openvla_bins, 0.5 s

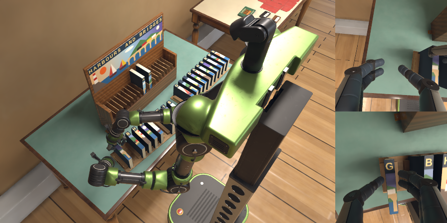R -274 184 1543, -3 47 88, 72 -61 35, 29, tips 0 -24 146, 12 23 147, -12 22 146. L -333 279 1409, -39 26 88, 63 -62 46, 30, tips 0 24 145, 12 -23 147, -12 -23 147. Base. Camera 1480, 0 -60 -80

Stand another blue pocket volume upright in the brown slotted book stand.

128 136 139 116 139 123 12 128 135 127 128 122 129 128 123 128 128 128 128 128 128 128 61 128 128 128 128 128 128 128 128 128 128 128 128
